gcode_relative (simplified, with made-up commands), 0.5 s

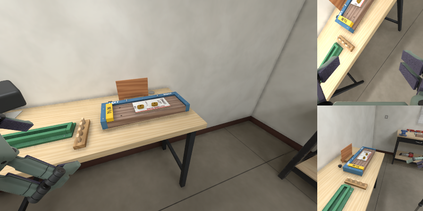R 458 125 300, 61 -21 -76, -70 -59 -40, 120. Base. Camera 241 -26 492, 82 -26 -52, -30 -95 0

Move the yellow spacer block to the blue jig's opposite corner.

G91 G1 X0.0 Y0.0 Z0.0 A0.0 B0.0 C0.0 S120.0
M100 (base) 10.5 -95.8 2.7
